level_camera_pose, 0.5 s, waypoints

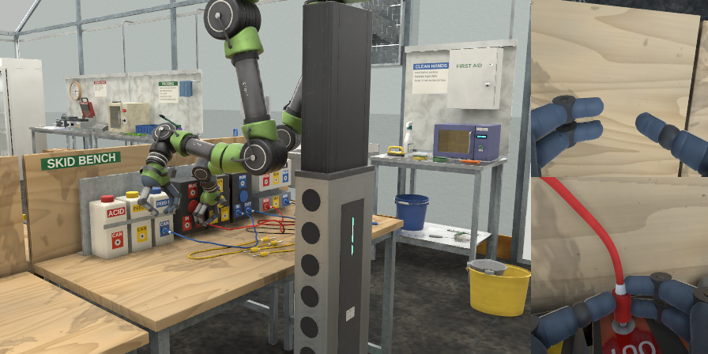R -237 501 1920, -20 97 -9, -61 -20 -77, 7, tips 0 -11 125, 12 12 131, -12 14 131. L -301 342 1438, 19 97 -17, -65 0 -76, 27, tips 0 23 130, 12 -22 131, -12 -21 131. Base. Camera 546, 0 16 99, 100 0 0
R441625730480597491439480423007t500500500i500500500m500500500 L425586609519597483435500424027t500500500i500500500m500500500 B500500500

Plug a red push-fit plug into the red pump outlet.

R436624734479597492439480423000t500512494i500488493m500487493 L425586610520597483435500424027
